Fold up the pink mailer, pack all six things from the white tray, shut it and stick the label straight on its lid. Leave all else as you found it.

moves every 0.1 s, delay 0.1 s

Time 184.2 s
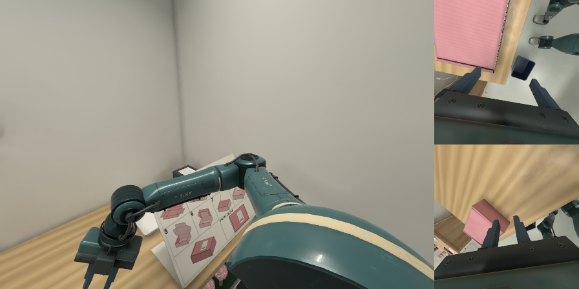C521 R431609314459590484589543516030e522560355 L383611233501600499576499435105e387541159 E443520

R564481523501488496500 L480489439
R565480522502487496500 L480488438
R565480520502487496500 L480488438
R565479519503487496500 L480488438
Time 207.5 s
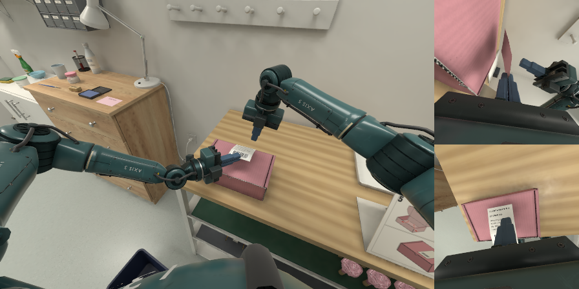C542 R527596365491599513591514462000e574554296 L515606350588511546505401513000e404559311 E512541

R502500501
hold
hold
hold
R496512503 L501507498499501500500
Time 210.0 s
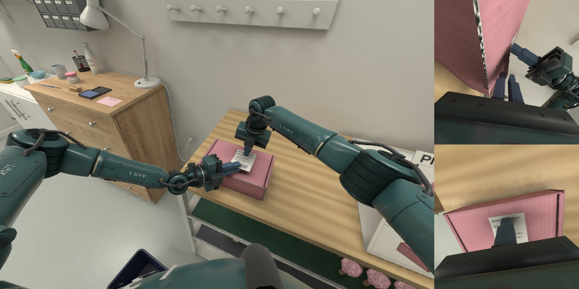C542 R523618369490599514591514461000e565563296 L515616347588519543510403522008e406562311 E512541

R499496498 L489495474
R495496488 L487492470498500501500
R491498480 L486491468498500501500
R493505483 L491493479
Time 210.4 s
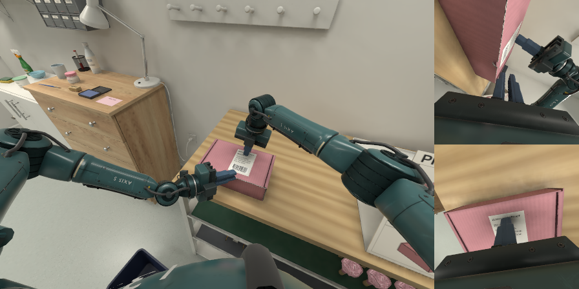C542 R523617367491599513591514461000e567563295 L510614336588520543511403524008e399560307 E512541

R497509494 L497497493499501500500
L500500500
hold
R500500500
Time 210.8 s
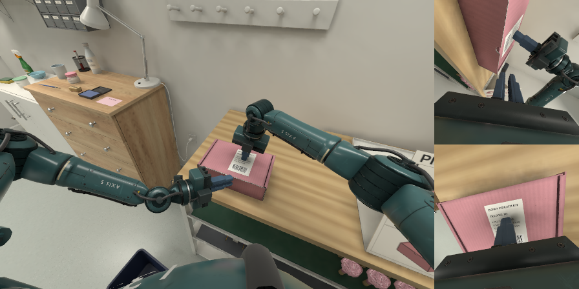C542 R521618363491599514591514461000e570565295 L507612331588522542512404525008e396558306 E512541

R499496499
R495495490
R491498481
R493505484
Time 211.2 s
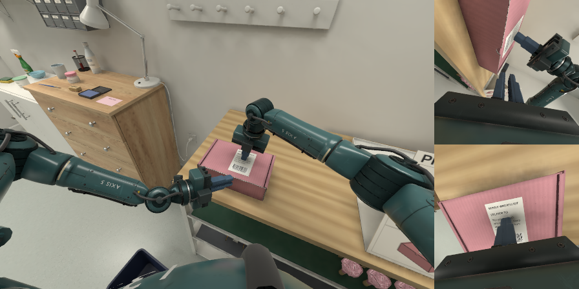C542 R520617361491599513591514461000e571565294 L507612331588522542511404525008e396558305 E512541

R498509494
R500507500
R500504500
R500499500
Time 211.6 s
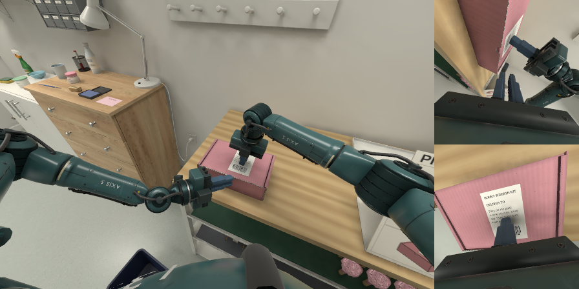C542 R518618357491599514591514461000e573566293 L507612331588521542511404525008e396559306 E512541

R499495498
R494495489
R490498480
R493505483
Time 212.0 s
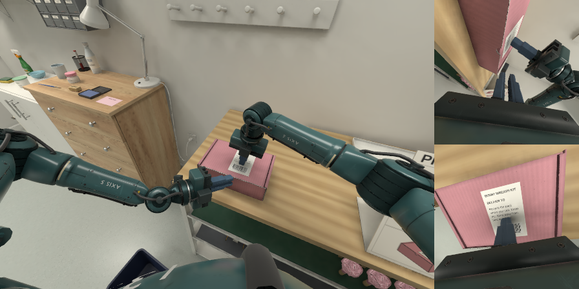C542 R517617355491599513591514461000e574566293 L507612331588521542511404525008e396558305 E512541

R498509493
R500507500500500500500
hold
R500504501
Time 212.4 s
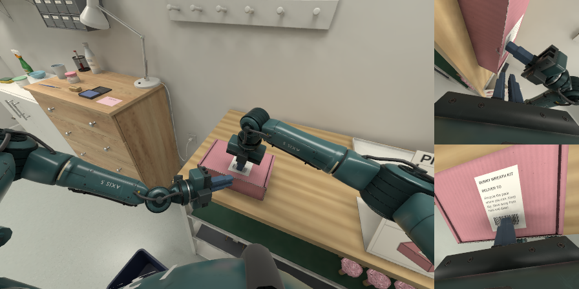C542 R515618351491599514591514461000e576568292 L507612331588521542511404525008e396558306 E512541

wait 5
L501501501
hold
L500500501
hold
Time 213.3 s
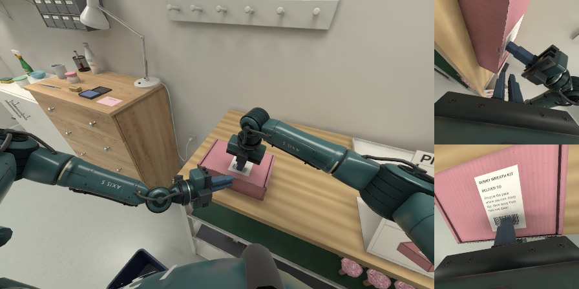C542 R516618351491599513591514461000e575568292 L508612331588521542511404525008e396559306 E512541

R500502501500500500540 L499499501500500500540
R501493501500500500540 L493494500500500500540
R505481501500500500540 L487489499500500500537
R512467501501500500540 L484486498
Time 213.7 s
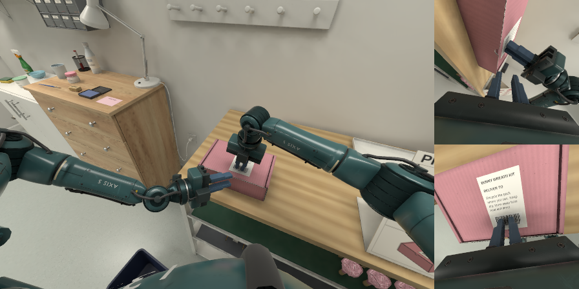C542 R516617351491599513591514461015e576567292 L506610331588521542511404525026e395558305 E512541

R519459501 L483485498
R524456502 L483485499
R525455502499500500500 L484485499e483487486
R526455501 L484485499
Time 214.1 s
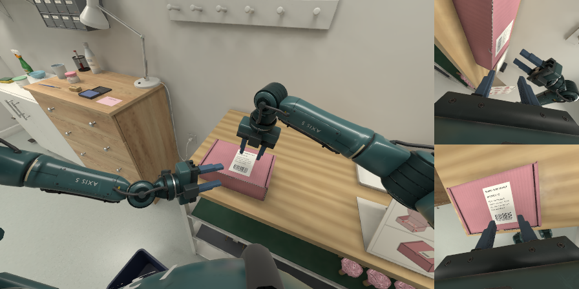C542 R523602351491599514591514461047e581560292 L499605330588522542512404525050e387554299 E512541

R524459501 L485486499
R516474501 L490492499
hold
hold
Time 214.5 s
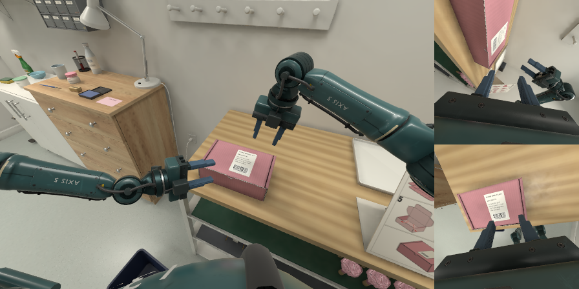C542 R532586352491599514591514461051e587552292 L493600330588522542512404525050e381550293 E512541

hold
hold
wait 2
R500500499
hold
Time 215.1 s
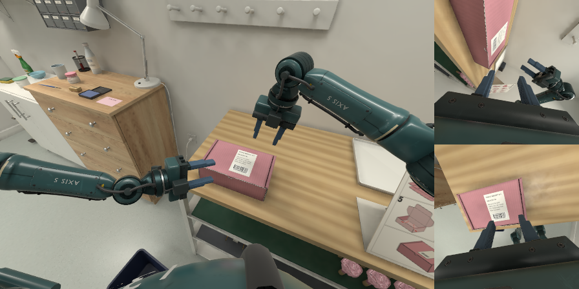C542 R532586352491599513591514461051e587552291 L493600330588522542511404525050e381550293 E512541

hold
hold
hold
hold
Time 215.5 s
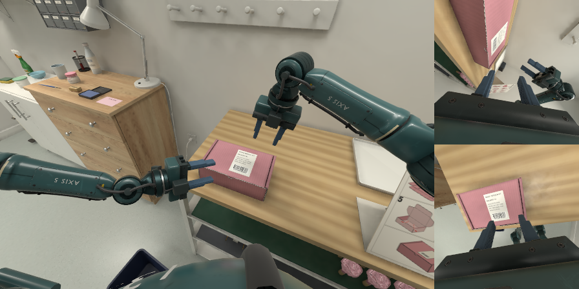C542 R532586351491599513591514461051e587552291 L493600330588522542511404525050e381550293 E512541

hold
hold
hold
hold
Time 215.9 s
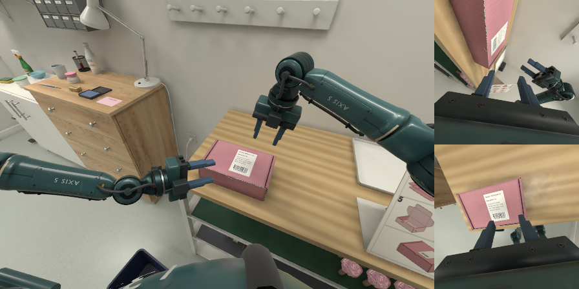C542 R532586351491599513591514461051e587552291 L493600330588522542511404525050e381550293 E512541

done
